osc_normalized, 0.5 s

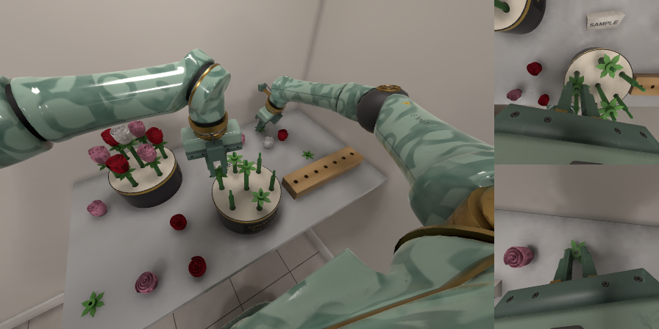R 679 -388 33, 39 13 -91, 34 -94 1, 17. L 437 -110 167, 0 0 -100, -21 -98 0, 17. Base. Camera 160 -38 508, 57 -31 -76, -48 -88 0

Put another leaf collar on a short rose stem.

[-0.420, 0.272, 0.404, 0.002, 0.006, -0.003, 0.76, 0.000, 0.002, -0.060, 0.001, 0.004, 0.000, 0.39, 0.000, 0.000, 0.000]
